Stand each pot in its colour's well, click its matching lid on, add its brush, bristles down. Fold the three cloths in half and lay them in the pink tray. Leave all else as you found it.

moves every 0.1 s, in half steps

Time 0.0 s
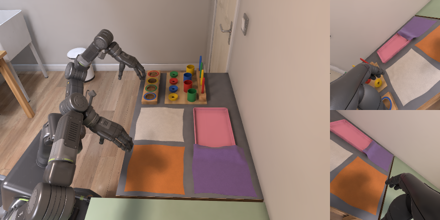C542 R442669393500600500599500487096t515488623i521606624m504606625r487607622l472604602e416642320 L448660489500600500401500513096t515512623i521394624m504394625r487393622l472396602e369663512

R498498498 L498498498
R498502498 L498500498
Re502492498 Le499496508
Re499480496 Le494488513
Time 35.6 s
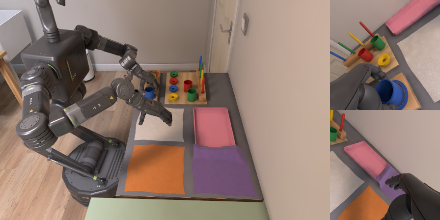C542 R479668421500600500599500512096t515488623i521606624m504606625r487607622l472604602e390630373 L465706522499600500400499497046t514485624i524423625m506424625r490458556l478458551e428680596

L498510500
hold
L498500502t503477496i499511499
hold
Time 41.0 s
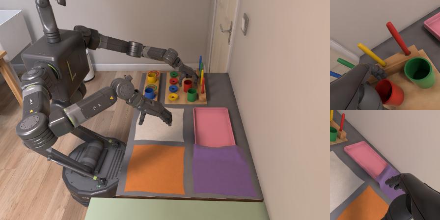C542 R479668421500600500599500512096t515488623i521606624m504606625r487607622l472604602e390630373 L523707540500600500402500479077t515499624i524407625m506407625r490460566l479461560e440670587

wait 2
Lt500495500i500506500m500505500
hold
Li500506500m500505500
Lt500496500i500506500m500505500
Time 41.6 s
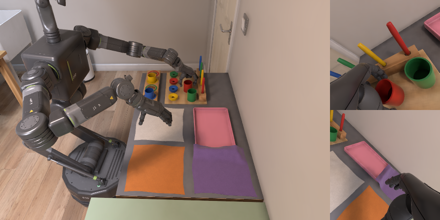C542 R479668421500600500599500512096t515488623i521606624m504606625r487607622l472604602e390630373 L523707540500600500402500479068t515495624i524412625m506411625r490460566l479461560e440670587

Lt500496500i500506500m500505500
Lt500496500i500505500m500505500
Lt500496500i500505500m500505500
Lt500496500i500505500m500505500
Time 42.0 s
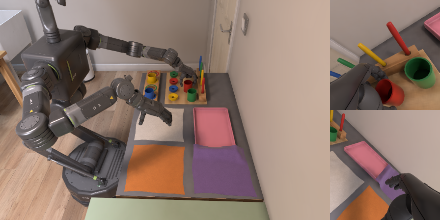C542 R479668421500600500599500512096t515488623i521606624m504606625r487607622l472604602e390630373 L523707540500600500402500479057t515490624i524420625m506418625r490460566l479461560e440670587

Lt500496500i500505500m500505500
Lt500496500i500505500m500505500
Lt500501500i499500500m500505500
Lt500501500i500499500m500505500
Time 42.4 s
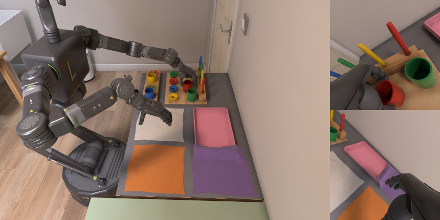C542 R479668421500600500599500512096t515488623i521606624m504606625r487607622l472604602e390630373 L523707540500600500402500479050t515488624i524423625m506423626r490460566l479461560e440670587

Lt501496500i500502500m500502500
Lt501485498i500507499m500504498r500500498l500499498
Lt501477496i499511498m500507497r500500497l501500497
Lt501477496i499511498m500510497r500500497l501499497
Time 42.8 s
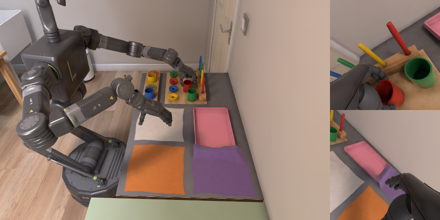C542 R479668421500600500599500512096t515488623i521606624m504606625r487607622l472604602e390630373 L523707540500600500402500479047t515486624i524424625m506424625r490460564l479461558e440670587

Lt501477496i498513498m500512497r500500497l501499497
Lr500500497
Lr500500497l500500498
Lr500500497l500500498
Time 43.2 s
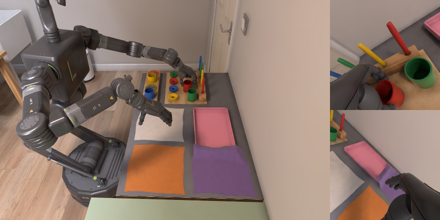C542 R479668421500600500599500512096t515488623i521606624m504606625r487607622l472604602e390630373 L523707540500600500402500479046t515486624i524425625m506425625r490460561l479460555e440670587

hold
L500490502r500499497l500499498
L500476502
L498460502
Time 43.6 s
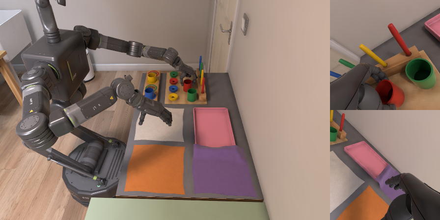C542 R479668421500600500599500512096t515488623i521606624m504606625r487607622l472604602e390630373 L523706540500600500402500479046t515486624i524425625m506425625r490460558l479459553e440670587

L498444502r499499499l500499499
L491438507
L477440517e498476526
L459456535r500498499
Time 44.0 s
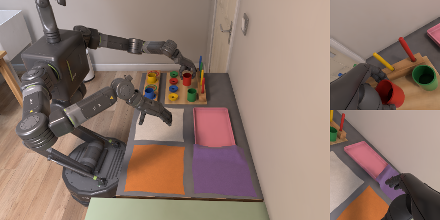C542 R479668421500600500599500512096t515488623i521606624m504606625r487607622l472604602e390630373 L521693541500600500402500479046t515486624i524425625m506425625r490459557l478458551e441665590

L440478552500502500500
L427496560500504500500
L424502564500504500500
L424502564500504502500
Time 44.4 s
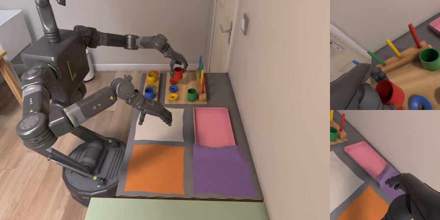C542 R479668421500600500599500512096t515488623i521606624m504606625r487607622l472604602e390630373 L509691551501600500402501481046t515486624i524425625m506425625r490457556l478458551e432666605

L424502564500504502500
L423502562500504502500e428478579
L423502562500504500500
L425500562498504500500
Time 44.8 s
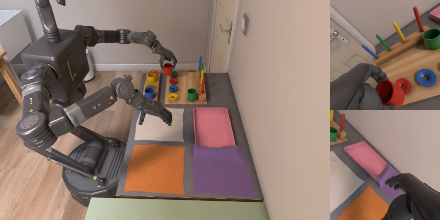C542 R479668421500600500599500512096t515488623i521606624m504606625r487607622l472604602e390629373 L491692566501600500401501484046t515486624i524425625m506425625r490457556l478458551e417662622

L424502564500504502500
L427502560500504502500
L430506555
L440514542500502500500
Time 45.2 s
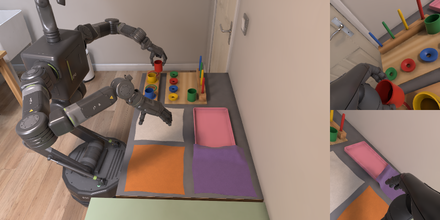C542 R479668422500600500599500512096t515488623i521606624m504606625r487607622l472604602e390629373 L476693579500600500401500487046t515486624i524425625m506425625r490457556l478458551e398648635

L452524526
L466528513
L479524505
L490516503
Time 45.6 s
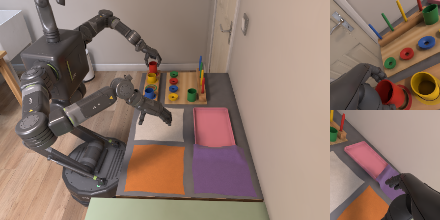C542 R479668421500600500599500512096t515488623i521606624m504606625r487607622l472604602e390629373 L468698583501600500401501487046t515486624i524425625m506425625r490457556l478458551e390639638

L496506499500500502500
hold
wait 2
L498498500
hold
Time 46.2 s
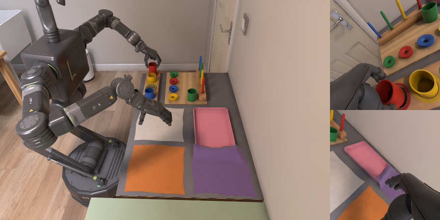C542 R479668422500600500599500512096t515488623i521606624m504606625r487607622l472604602e390629373 L467699583500600500401500487046t515486624i524425625m506425625r490457556l478458551e390639638

L500504500
L502512498
L500518498
L500520498
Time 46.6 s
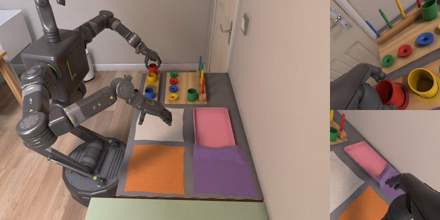C542 R479668422500600500599500512096t515488623i521606624m504606625r487607622l472604602e390629373 L468702583500600500401500487046t515486624i524425625m506425625r490457556l478458551e391640638

L500520498
L500520500
L498516500
L498510500
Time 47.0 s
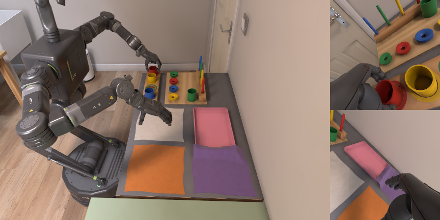C542 R479668422500600500599500512096t515488623i521606624m504606625r487607622l472604602e390629373 L468707583500600500401500487046t515486624i524425625m506425625r490457556l478458551e391642638

hold
hold
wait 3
L500500498
hold
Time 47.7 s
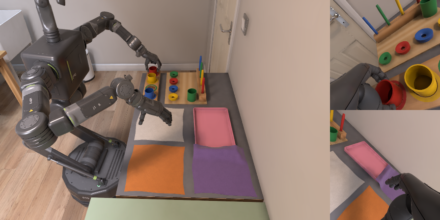C542 R479668422500600500599500512096t515488623i521606624m504606625r487607622l472604602e390629373 L468707583500600500401500487046t515486624i524425625m506425625r490457556l478458551e391642638

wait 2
Lt500488499i499506499m500505499
Lt500499500i500501500m500501500
Lt500501500i500499500m500499500
Lt500501500i500498500m500498500
Lt500501500i500498500m500498500
Lt500502500i500497500m500497500
Lt500508500i500491500m500491500r500502503l501502502
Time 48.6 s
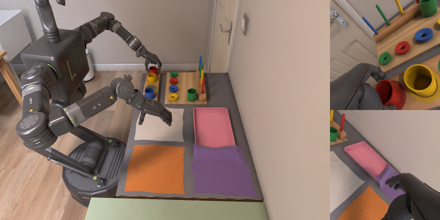C542 R479668422500600500599500512096t515488623i521606624m504606625r487607622l472604602e390629373 L468707583500600500401500487053t514489624i524422625m506422625r490457556l478458551e391643638

Lt500512500i500486500m500486500r500503504l500501502
Lt501509500i500488500m500488500r500502506l500502505
Lt501504500m500493500
hold
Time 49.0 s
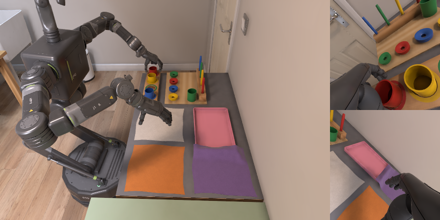C542 R479668422500600500599500512096t515488623i521606624m504606625r487607622l472604602e390629373 L468707583500600500401500487077t515500624i524407626m506408626r490460562l478461556e391643638

Lr500500502l501500502
Lr500500502
Lr500500502l500500502
Lr500500502l500500502
hold
Lr500500501
L500492500
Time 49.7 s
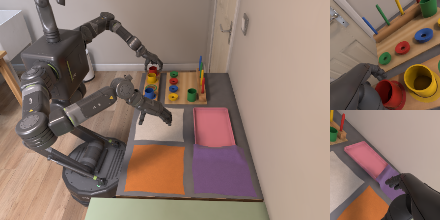C542 R479668422500600500599500512096t515488623i521606624m504606625r487607622l472604602e390629373 L468707583500600500401500487078t515500624i524407626m506407626r490460566l478461559e391643638

L500478500
L498460498
L498446498
L508444489500496500500
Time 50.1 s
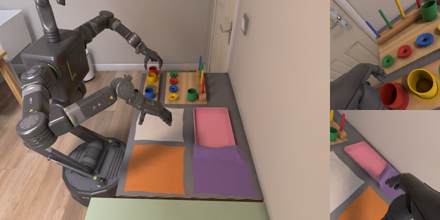C542 R479668422500600500599500512096t515488623i521606624m504606625r487607622l472604602e390629373 L468702583500600500401500487078t515500624i524407626m506407626r490460566l478461560e391640638

L522450473500492500500
L539466453500484500500
L551486436500478500500e597602441
L561496426500476500500
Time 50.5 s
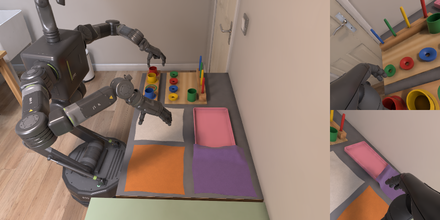C542 R479668422500600500599500512096t515488623i521606624m504606625r487607622l472604602e390630373 L474693576500600499402500479078t515500624i524407626m506407626r490460566l478461560e404655631

L561498422500474500500
L559498423500474500500
L557498423502474498500
L559500423502474498500
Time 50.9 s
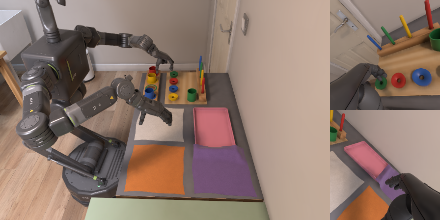C542 R479668421500600500599500512096t515488623i521606624m504606625r487607622l472604602e390630373 L487693560500600499408499461078t515500624i524407626m506407626r490460566l478461560e425668611

L559500423500474500500
L559498425500476500500
L559498425500476498500
L559498425500474498500e553486398
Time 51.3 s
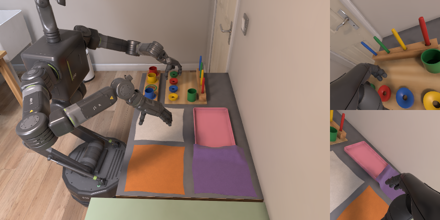C542 R479668421500600500599500512096t515488623i521606624m504606625r487607622l472604602e390630373 L502693541499600500418499442078t515500624i524407626m506407626r490460566l478461560e439670589

L559498427500474498500e547478395
L559498427500474498500e539474392
L559498425500474498500e532468385
L558500431500476498500e524462388
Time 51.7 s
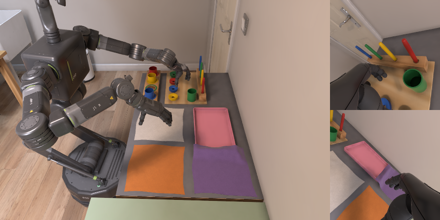C542 R479669421500600500599500512096t515488623i521606624m504606625r487607622l472604602e390630373 L515693525499600500431500427078t515500624i524407626m506407626r490460566l478461560e448664565

L552500443498480498500
L544504462498484498500
L534508487498490498500
L523512505498494498500
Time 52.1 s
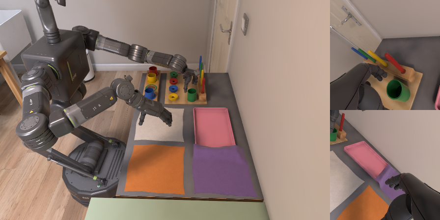C542 R479669421500600500599500512096t515488623i521606624m504606625r487607622l472604602e390630373 L525694516500600500441500419078t515500624i524407626m506407626r490460566l478461560e450657547

L514512516
L506506513
L503502508
hold
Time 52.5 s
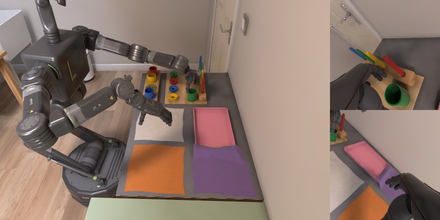C542 R479668421500600500599500512096t515488623i521606624m504606625r487607622l472604602e390630373 L527696518500600500442500419078t515500624i524407626m506407626r490460566l478461560e450657547

hold
hold
hold
hold
L497498506
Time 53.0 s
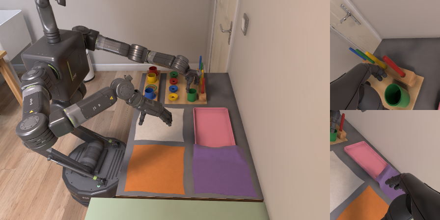C542 R479668421500600500599500512096t515488623i521606624m504606625r487607622l472604602e390630373 L527696518501600500442500419078t515500624i524407626m506407626r490460566l478461560e450657547

hold
hold
hold
L498506502t500498500m500501500
L498514502500500502500t500493501i499503501m500503500r500500499l501500499
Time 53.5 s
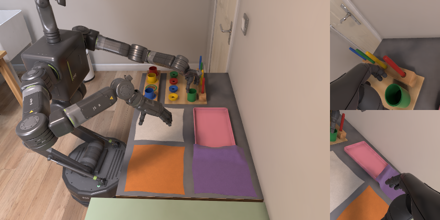C542 R479668421500600500599500512096t515488623i521606624m504606625r487607622l472604602e390630373 L527697518501600500442500419077t515500624i524407626m506407626r490460566l478461560e450657547

L498520502t500495500i500504500m500504500r500500501l501500500
L498522502500502500500t500494500i500503500r500500499
L498524502t500501499i500498499r500500501
L497524504t499500500i500499500
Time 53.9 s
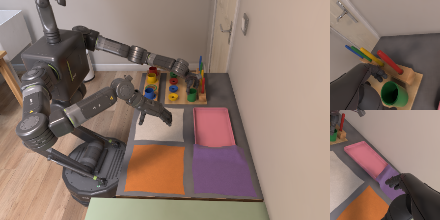C542 R479669421500600500599500512096t515488623i521606624m504606625r487607622l472604602e390630373 L527701518500600500441500419067t515493625i524411626m506411626r490460566l479461559e450659547

L498524502500500500500t500502500i500501500
L498524502
L498514502
hold
